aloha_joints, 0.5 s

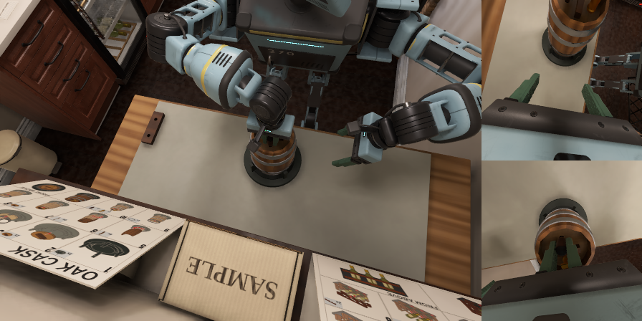R joints 147 11 -101 88 -62 87 73, 478 -3 241, -1 0 -100, -1 -100 0, 18. L joints 129 57 -81 110 -61 81 -34, 458 187 241, -2 -49 -87, -100 0 2, 84. Torso joints 388. Base. Camera 790 72 929, -31 -19 -93, -27 96 -11
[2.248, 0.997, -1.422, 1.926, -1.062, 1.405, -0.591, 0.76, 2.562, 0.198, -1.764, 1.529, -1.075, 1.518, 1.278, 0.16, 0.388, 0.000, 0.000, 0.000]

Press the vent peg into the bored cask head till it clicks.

[2.248, 0.997, -1.422, 1.926, -1.062, 1.405, -0.591, 0.76, 2.555, 0.198, -1.768, 1.536, -1.082, 1.508, 1.283, 0.00, 0.389, 0.000, 0.000, 0.000]
